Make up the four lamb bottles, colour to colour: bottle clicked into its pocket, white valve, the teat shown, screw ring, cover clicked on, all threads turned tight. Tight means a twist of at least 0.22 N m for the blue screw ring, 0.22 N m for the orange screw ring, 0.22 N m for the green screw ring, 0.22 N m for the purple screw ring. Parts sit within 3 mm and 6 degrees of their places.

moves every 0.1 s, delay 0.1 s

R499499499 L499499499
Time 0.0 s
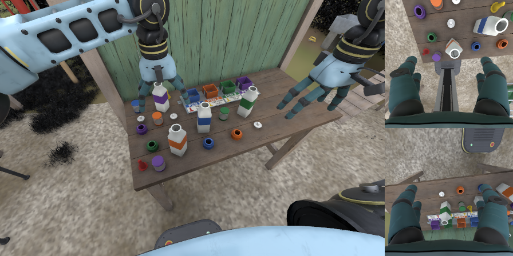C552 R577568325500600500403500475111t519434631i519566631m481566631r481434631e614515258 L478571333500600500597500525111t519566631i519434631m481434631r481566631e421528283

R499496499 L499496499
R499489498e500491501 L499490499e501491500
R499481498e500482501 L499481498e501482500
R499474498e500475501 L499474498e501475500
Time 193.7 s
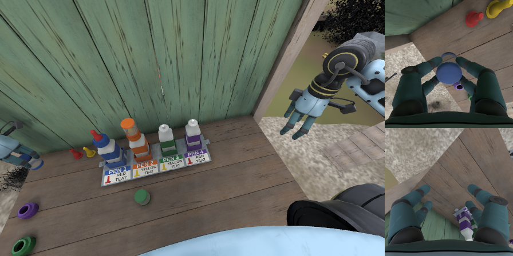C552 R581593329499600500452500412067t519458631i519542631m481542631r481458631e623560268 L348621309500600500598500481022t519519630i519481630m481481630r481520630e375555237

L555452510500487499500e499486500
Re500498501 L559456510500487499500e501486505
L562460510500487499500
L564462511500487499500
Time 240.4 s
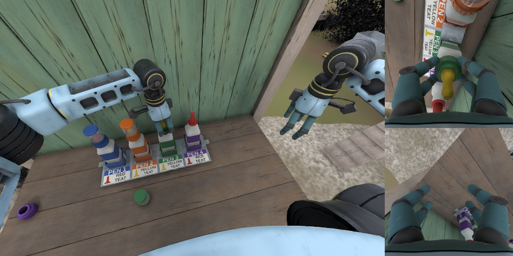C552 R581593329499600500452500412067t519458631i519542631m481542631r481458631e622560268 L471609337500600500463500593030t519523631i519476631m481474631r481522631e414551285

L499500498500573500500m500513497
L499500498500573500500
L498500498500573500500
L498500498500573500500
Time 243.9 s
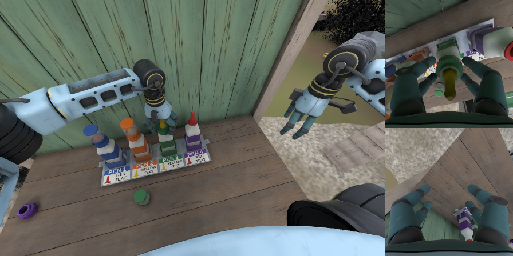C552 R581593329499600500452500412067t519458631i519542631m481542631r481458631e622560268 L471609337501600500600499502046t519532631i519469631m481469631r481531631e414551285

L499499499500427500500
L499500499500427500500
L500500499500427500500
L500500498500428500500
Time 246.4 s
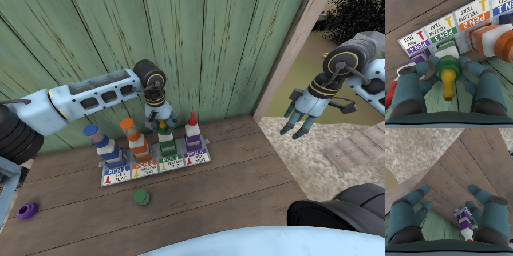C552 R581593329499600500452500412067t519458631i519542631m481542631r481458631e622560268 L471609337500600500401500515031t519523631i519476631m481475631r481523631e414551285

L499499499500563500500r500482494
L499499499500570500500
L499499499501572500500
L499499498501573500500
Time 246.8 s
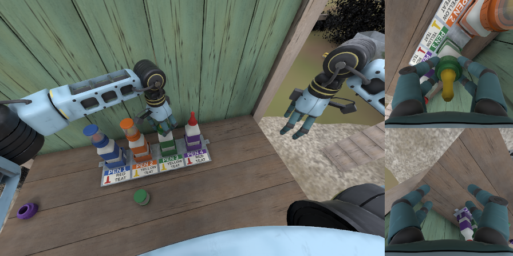C552 R581593329499600500452500412067t519458631i519542631m481542631r481458631e622559268 L471609337500600500428500569030t519523630i519476631m481475631r481523630e414551285

L499499498501573500500
L499499498500573500500
L498499498500573500500
L498499498500573500500
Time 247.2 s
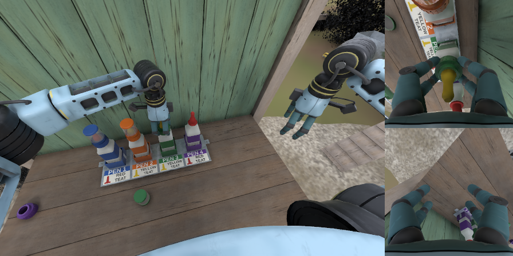C552 R581593329499600500452500412067t519458631i519542631m481542631r481458631e622560268 L471609337500600500504500600030t519523630i519477631m481476631r481523630e414551285

L498499498501573500500
L498499498501573500500
L498499499501573500500
L498499499500573500500
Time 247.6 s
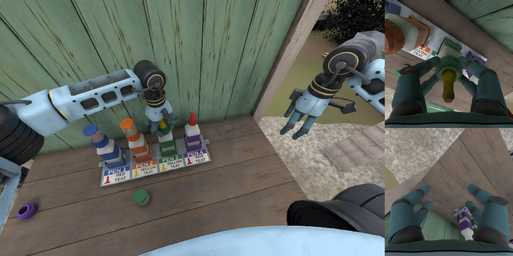C552 R581593329499600500452500412067t519458631i519542631m481542631r481458631e622560268 L471609337500600500578500563029t519523630i519477631m481476631r481523631e414552285

L498499499500573500500
L498499499500573500500
L498499499501573500500
L498499498501573500500
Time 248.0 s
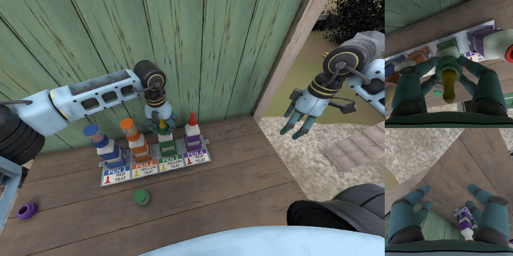C552 R581593329499600500452500412067t519458631i519542631m481542631r481458631e622559268 L471610337500600500596500472030t519523630i519477631m481476631r481523631e414552285

L498499499501573500500
L498499499500573500500
L498499499500573500500
L499499499500569500500m500516495r500480493
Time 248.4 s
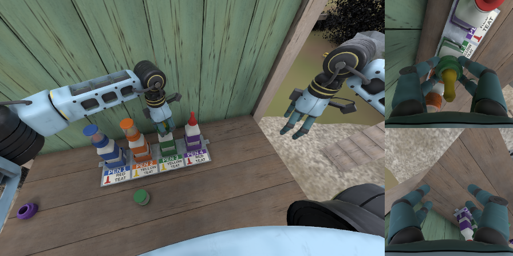C552 R581593329499600500452500412067t519458631i519542631m481542631r481458631e622559268 L471610337500600500553500415030t520523630i519477631m481477630r481524631e414552285

L499499498500551500500
hold
hold
hold
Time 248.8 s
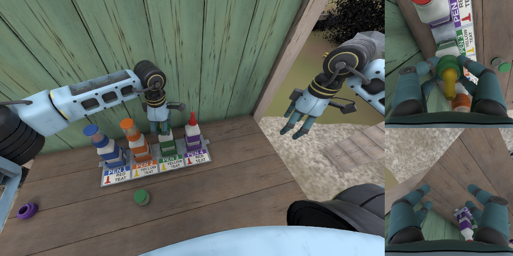C552 R581593329499600500452500412067t519458631i519542631m481542631r481458631e622560268 L471610337500600500494500400029t522521630i519476631m481480630r481523631e414552285

Lt496491497i501521493m501513496r501481493
Li501521493m501513496r501481493
Lt499495499i501511497m501506498r501490497
L499498498t501500500i500499500m500501500r500501500
Lt500502500i500498500m500498500r500502500
L500498498t499504500i500497500m500496500r500504500
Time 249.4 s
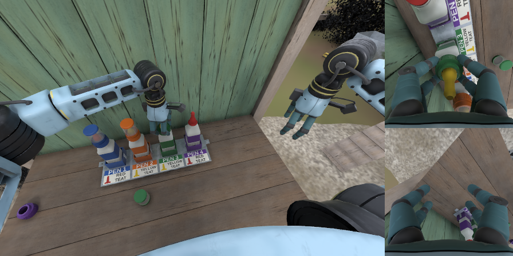C552 R581593329499600500452500412067t519458631i519542631m481542631r481458631e622560268 L471610337500600500492500400031t523522630i519474631m481479630r481524631e414552285

L500493498t499511500i500491500m500488500r500510500
L500483499t498512500i500490500m500487500
L499469499t497509500i500494500m500488500
L499454499t497503500i500499500m500496500
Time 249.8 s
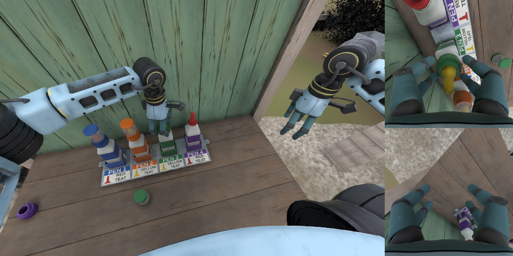C552 R581593329499600500452500412067t519458631i519542631m481542631r481458631e622560268 L471606337500600500490500400051t521533630i519466631m481468631r481532631e414551285

L497446498
L496444496500499500500
L490450491500497500500t500499501e494474494
L482460484500494500500e485479490
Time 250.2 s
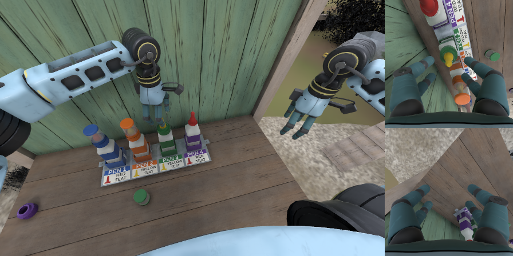C552 R581593329499600500452500412067t519458631i519542631m481542631r481458631e622560268 L470587336500600500491500400052t519535631i519466631m481465631r481534631e414541284

L471472476500490500500
L460485467500484500500
L451497460499478500500
L445507455499472500500
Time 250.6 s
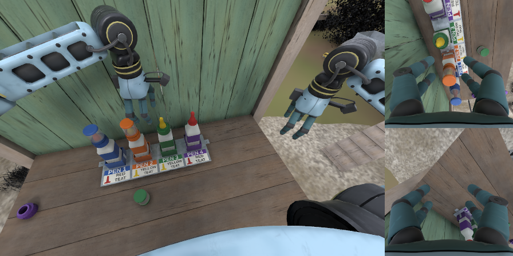C552 R581593329499600500452500412067t519458631i519542631m481542631r481458631e622559268 L460580328500600501504501400052t519534631i519466631m481465631r481534631e406538279

L442514454499469500500
L440519454499467500500
L440522454499466500500
L439523455499466500500
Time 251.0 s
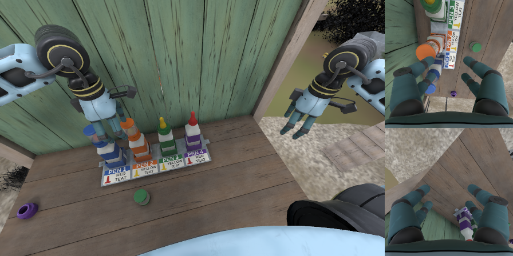C552 R581592329499600500452500412067t519458631i519542631m481542631r481458631e622560268 L442584314501600501538501408052t519534631i519466631m481465631r481534631e388541264

L438524457498466500500
L437524458498466500500
L435524460499466500500
L435524462499466501500
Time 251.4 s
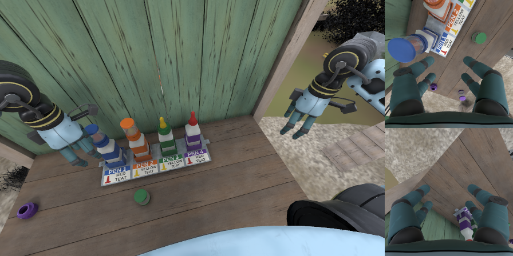C552 R581592329499600500452500412067t519458631i519542631m481542631r481458631e623560268 L421592300501600501571500429052t519534631i519466631m481465631r481534631e376546241

L434524464499466501500
L433524466499466501500
L432524469499466501500
L431525471499466501500
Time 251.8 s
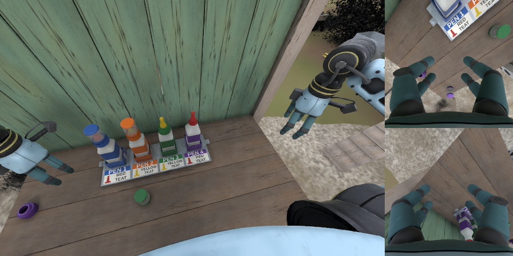C552 R581592329499600500452500412067t519458631i519542631m481542631r481458631e623559268 L399600288501600501592499462052t519534631i519466631m481465631r481534631e374550218

L430525473499466501500
L429525474499465501500
Re500500499 L429527476500466501500e506502477
L431531477500467501500e504503485
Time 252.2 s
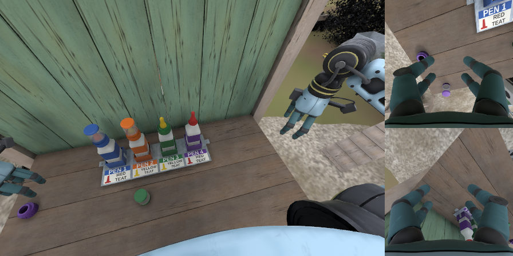C552 R581592329499600500452500412067t519458631i519542631m481542631r481458631e623559268 L376608279501600500600499500052t519534631i519466631m481465631r481534631e376550204

L437537480500470501500
L445542483500475501500
L458545486500482502500
L471545490500488502500
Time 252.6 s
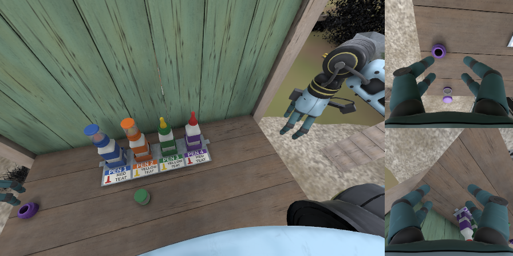C552 R581593329499600500452500412067t519458631i519542631m481542631r481458631e623560269 L356621273502600500594498533052t519534631i519466631m481465631r481534631e377551201

L483541493500493502500
L492533496
L497523498
hold
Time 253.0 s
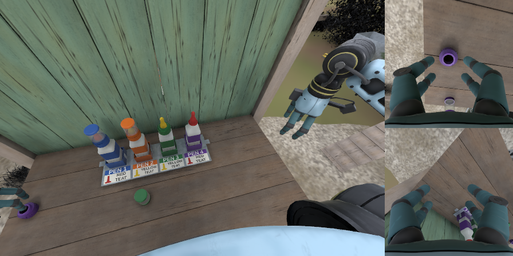C552 R581593329499600500452500412067t519458631i519542631m481542631r481458631e623560268 L351634271501600500591499541052t519534631i519466631m481465631r481534631e376552204

hold
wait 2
L500500499
hold
L500504499
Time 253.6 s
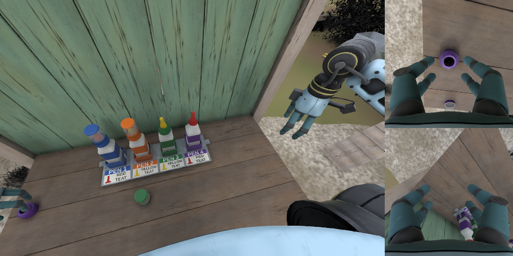C552 R581593329499600500452500412067t519458631i519542631m481542631r481458631e623560268 L350636271500600500591500541052t519534631i519466631m481465631r481534631e376552205

L501511499
L501519499500499500500
L501526499
L501527499
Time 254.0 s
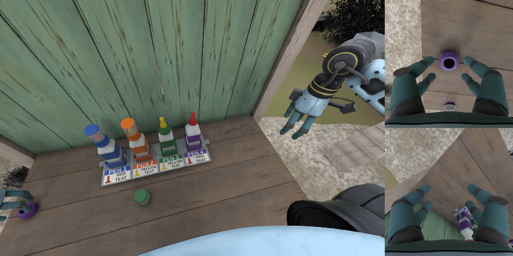C552 R581593329499600500452500412067t519458631i519542631m481542631r481458631e623560269 L350639271500600500591500541052t519534631i519466631m481465631r481534631e375552206

L501523499
L501516499
hold
hold
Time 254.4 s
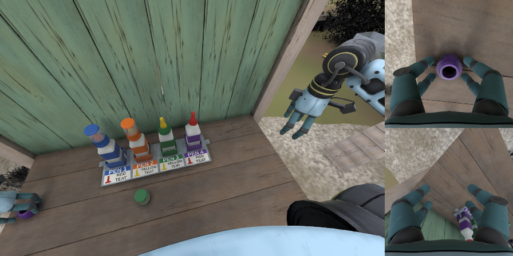C552 R581593329499600500452500412067t519458631i519542631m481542631r481458631e623560268 L351647271500600500591500542052t519534631i519466631m481465631r481534631e375554210

hold
L500500499
hold
Lt500494500i500506500m500506501r500494501
Lt500488500i500512500m500512501r500488501
Lt500488499i500512500m500512500r500488500
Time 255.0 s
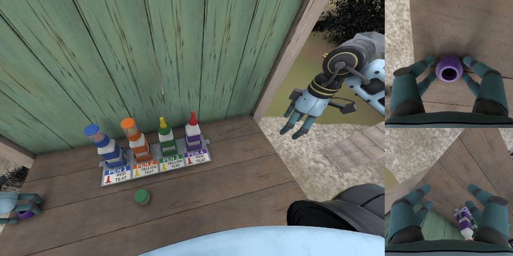C552 R581593329499600500452500412067t519458631i519542631m481542631r481458631e623560268 L351648271500600500591500542049t519532631i519467631m481466631r481533631e375554210

Lt500497499i500504499m500504499r500496499
Lt500495499i500508498m500508498r500492498
Lt500492497i500513496m500512496r500487496
L501497499i500514496m500513496
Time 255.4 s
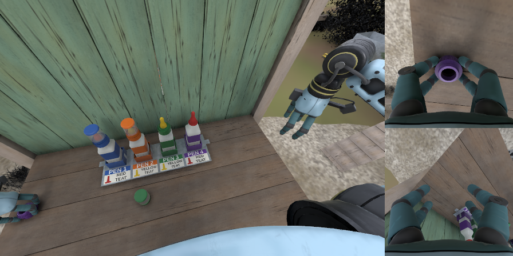C552 R581593329499600500452500412067t519458631i519542631m481542631r481458631e623560268 L351648271500600500591500542033t519524631i519475631m481475631r481525631e375554210

L502488499m500512497
L505477500500499501500
L514467500500496501500
L526460501500492500500
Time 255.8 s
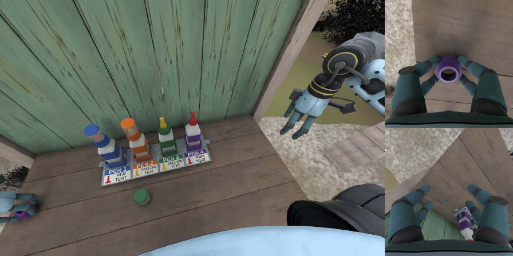C552 R581593329499600500452500412067t519458631i519542631m481542631r481458631e623560268 L351645271500600500591500542031t519523630i519476631m481476631r481524631e375553208

L543460502500486500500
L556463503500480500500e505497483
L566468505500474500500e504499489
L571472506500469499500e501501497
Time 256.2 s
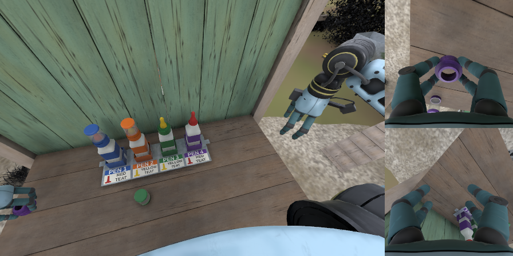C552 R581593329500600500452500412067t519458631i519542631m481542631r481458631e623560269 L363632272499600500584501554031t519523630i519476631m481476631r481524631e377551201

L573475507500465499500e500501504
L573476509500464499500
L573477511500463499500
L573477513500464499500
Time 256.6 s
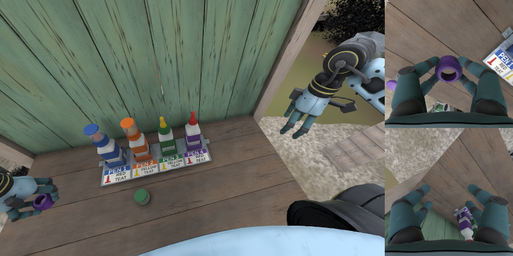C552 R581592329499600500452500412067t519458631i519542631m481542631r481458631e623559269 L389622276498600500554501584031t519523630i519476631m481476631r481524631e376551203

L573477516500464499500
L573477518500464498500e493500558
L572477521500463498500e497497568
L570477524500463499500e502494575
